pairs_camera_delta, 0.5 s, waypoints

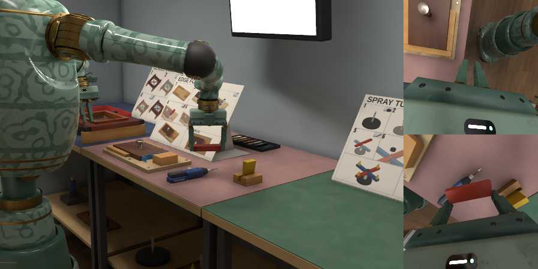R 18 39 1504, -2 98 22, 99 -1 11, 89. L -420 -55 1751, 22 97 -8, -82 14 -55, 15. Base. Camera 486, 1 -97 -23

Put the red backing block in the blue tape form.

R: position x=+1 y=+0 z=+0 rotation rx=+0.0 ry=+0.0 rz=+0.1 grip=-10 | L: position x=+1 y=+0 z=+0 rotation rx=+0.0 ry=+0.0 rz=+0.1 | base forward=-3 left=+8 turn_left=-0.5
